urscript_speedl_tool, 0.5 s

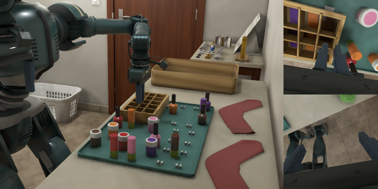R -289 251 695, 0 100 0, -46 0 -89, 110. L 1 425 1147, 1 100 0, -30 0 -95, 13. Base. Camera 520, 1 33 94, 100 -2 0

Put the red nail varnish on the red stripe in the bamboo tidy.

speedl(in_tool([0.000, 0.000, 0.000, 0.00, 0.00, 0.00]), a=5) # right
rq_move(0) # right
speedl(in_tool([-0.104, 0.131, -0.027, -0.01, -0.01, 0.00]), a=5) # left
rq_move(177) # left
set_base([0.000, 0.000, 0.000])
